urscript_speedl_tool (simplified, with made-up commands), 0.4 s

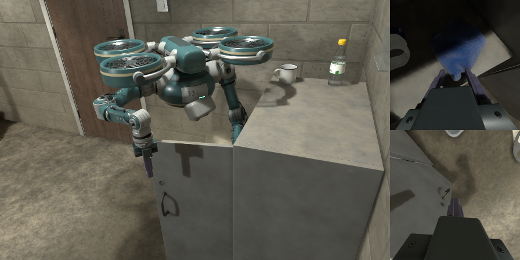R -212 649 842, 0 100 0, -93 0 -36, 0. L 239 918 998, 40 81 -43, -73 0 -68, 50. Camera 1435, -3 49 87, 100 7 0

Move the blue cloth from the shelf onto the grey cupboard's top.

right: speedl(in_tool([0.000, 0.000, 0.000, 0.00, 0.00, 0.00]), a=5)
right: rq_move(255)
left: speedl(in_tool([-0.017, -0.002, 0.019, 0.00, 0.00, 0.00]), a=5)
left: rq_move(95)
